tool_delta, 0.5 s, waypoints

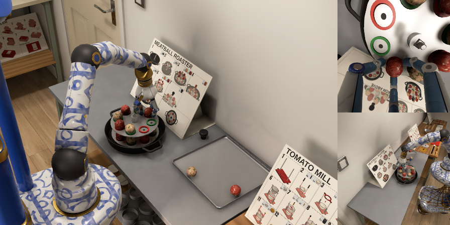R -83 1132 1484, 7 100 5, -64 0 77, 44, tips 0 -30 146, 27 15 146, -25 14 146. Base. Camera 1235, 0 61 79, 100 0 0

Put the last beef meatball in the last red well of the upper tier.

R495442464500500500501t500499500i500500500m499501500 B500500500
